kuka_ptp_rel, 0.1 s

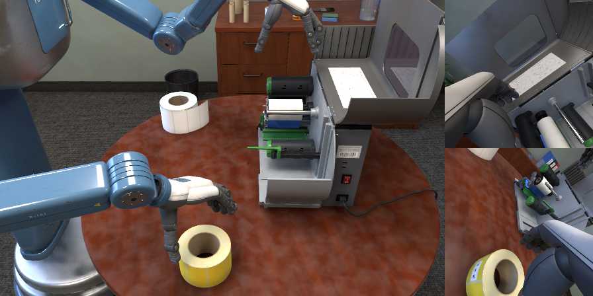R joints 0 63 -11 108 78 -52 -49, 623 -452 129, 22 -11 -97, 50 86 2, 136, tips 21 -19 172, 30 153 174, 6 154 175, -18 154 170, -38 146 146. L joints 52 3 -28 92 10 -104 29, 850 35 386, 0 0 -100, -100 0 0, 136, tips 21 15 175, 30 -148 177, 6 -149 178, -18 -150 173, -40 -147 146. Torso joints 454. Camera 736 -1043 822, -7 80 -60, 100 6 -3

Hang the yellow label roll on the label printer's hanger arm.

R: PTP_REL {A1 -0.44, A2 -0.77, A3 -0.21, A4 -0.96, A5 0.60, A6 0.93, A7 -2.07}
R: SET_thumb({thumb_x 0.0, thumb_y 9.7, thumb_z 2.5})
R: SET_index({index_x 0.0, index_y -4.3, index_z 2.5})
R: SET_middle({middle_x 0.0, middle_y -2.7, middle_z 1.2})
